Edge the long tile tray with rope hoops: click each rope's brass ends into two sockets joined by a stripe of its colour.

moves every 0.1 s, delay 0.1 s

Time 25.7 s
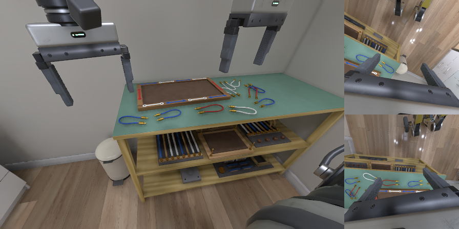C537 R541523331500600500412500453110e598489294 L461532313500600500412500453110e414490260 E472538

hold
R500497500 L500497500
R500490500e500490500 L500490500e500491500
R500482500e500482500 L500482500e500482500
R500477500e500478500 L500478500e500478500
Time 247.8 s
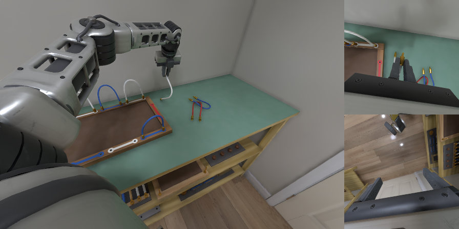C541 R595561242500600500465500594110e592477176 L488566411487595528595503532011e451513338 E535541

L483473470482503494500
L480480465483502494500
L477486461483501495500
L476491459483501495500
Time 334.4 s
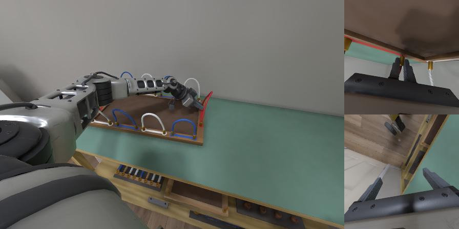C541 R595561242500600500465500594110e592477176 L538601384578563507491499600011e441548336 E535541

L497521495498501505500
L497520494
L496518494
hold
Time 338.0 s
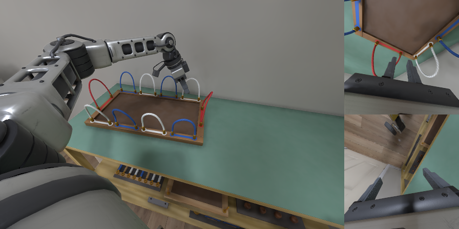C541 R595561242500600500465500594110e592477176 L515574382543590504492500600028e434525337 E535541

L500488500500500505540
L501477500499500510540
L501469500499500514519
L500466500499500515500
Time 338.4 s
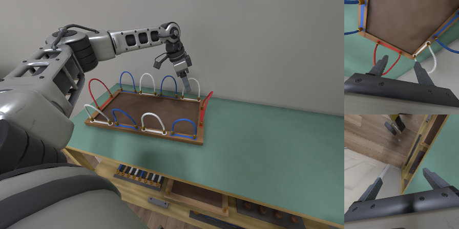C541 R595560242500600500465500594110e592476176 L515565382530595503491500600080e441518338 E535541

L500468499499500515500
L500476500499500511500
L500485500499500507500
L500494500
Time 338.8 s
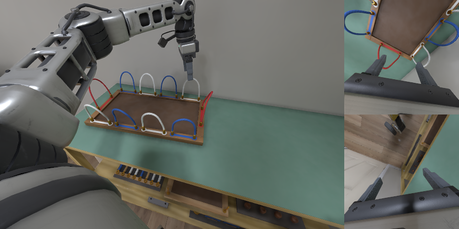C541 R595560242500600500465500594110e592476176 L515554382514599501491500600080e451512338 E535541

hold
L500500500
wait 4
L500501501
hold
hold
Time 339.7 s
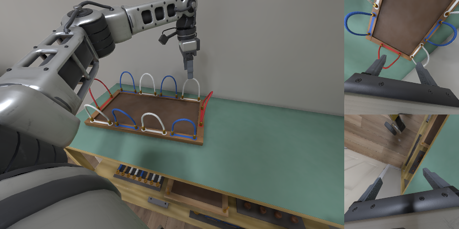C541 R595560242500600500465500594110e592477176 L515554382514599501491500600080e452511338 E535541

hold
hold
hold
hold
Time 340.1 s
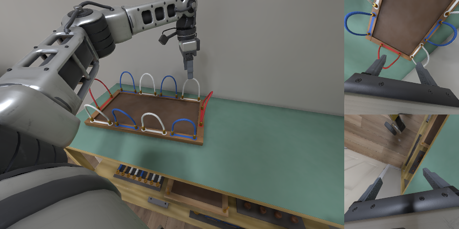C541 R595560242500600500465500594110e592477176 L515554382514599501491500600080e452511338 E535541

hold
hold
hold
hold
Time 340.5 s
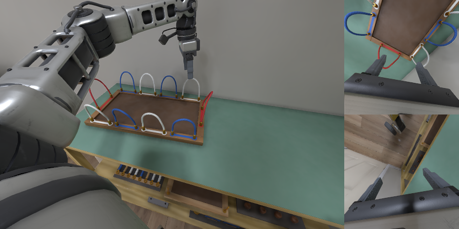C541 R595560242500600500465500594110e592477176 L515554382514599501491500600080e452511338 E535541

done
